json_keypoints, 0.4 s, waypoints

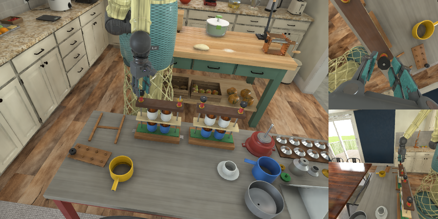R 596 -122 1136, 0 0 -100, 41 -91 0, 40. Camera 1343 -193 1674, -73 19 -66, 19 98 7
{"arm": {"points": [596.6, -121.7, 1256.1, 584.0, -94.1, 1136.2, 608.4, -148.9, 1136.1]}}

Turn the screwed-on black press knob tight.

{"arm": {"points": [597.1, -120.8, 1255.7, 575.4, -99.7, 1135.7, 617.8, -142.1, 1135.6]}}
